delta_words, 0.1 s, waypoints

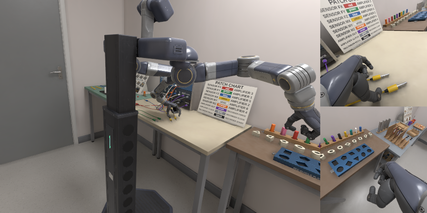R 509 249 552, 2 90 44, 90 18 -40, 10, tips 17 29 106, 18 65 108, 6 43 74, -10 40 66, -21 39 59. L 143 474 1249, 24 90 -36, -96 17 -21, 39, tips 15 -10 118, 15 -84 120, 7 -44 74, -10 -40 66, -21 -39 59. Base. Camera 496, 2 30 95, 100 -6 0

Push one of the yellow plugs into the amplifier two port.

R near 1 close 1t500500500i500501499m500500500r500500499l499500500 L right 2 down 2 cw 1 tipleft 1 close 5t500498493i500503492m499500500r500500499l500500500 B500500500
